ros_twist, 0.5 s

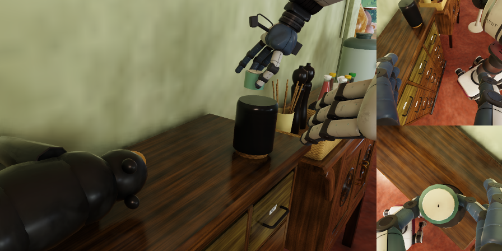R 389 -515 210, 47 1 -88, 3 -100 0, 46, tips 0 -33 145, 23 78 145, 0 30 146, -23 80 144. L 417 20 260, -27 -73 -63, -83 51 -23, 126, tips 0 76 145, 23 -74 147, 0 -74 147, -23 -74 147. Camera 693 370 420, -14 -93 -35, -99 13 4

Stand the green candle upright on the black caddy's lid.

right_twist: {linear: {x: -0.028, y: -0.010, z: -0.003}, angular: {x: 0.00, y: 0.00, z: 0.00}}
right_gripper: {position: 0.031}
right_thumb: {thumb_x: 0.000, thumb_y: 0.000, thumb_z: 0.000}
right_index: {index_x: 0.000, index_y: 0.000, index_z: 0.000}
right_middle: {middle_x: 0.000, middle_y: 0.000, middle_z: 0.000}
right_ring: {ring_x: 0.000, ring_y: 0.000, ring_z: 0.000}
left_twist: {linear: {x: 0.000, y: 0.000, z: 0.000}, angular: {x: 0.00, y: 0.00, z: 0.00}}
left_gripper: {position: 0.126}
left_thumb: {thumb_x: 0.000, thumb_y: 0.000, thumb_z: 0.000}
left_index: {index_x: 0.000, index_y: 0.000, index_z: 0.000}
left_middle: {middle_x: 0.000, middle_y: 0.000, middle_z: 0.000}
left_ring: {ring_x: 0.000, ring_y: 0.000, ring_z: 0.000}
